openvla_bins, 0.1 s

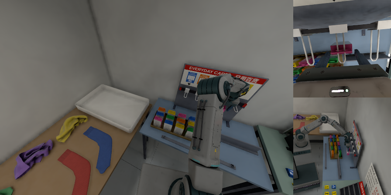R 568 78 785, 6 65 76, 90 29 -32, 79. Base. Camera 816, 0 -74 -68

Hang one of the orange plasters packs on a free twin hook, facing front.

122 129 114 128 128 128 183 128 128 128
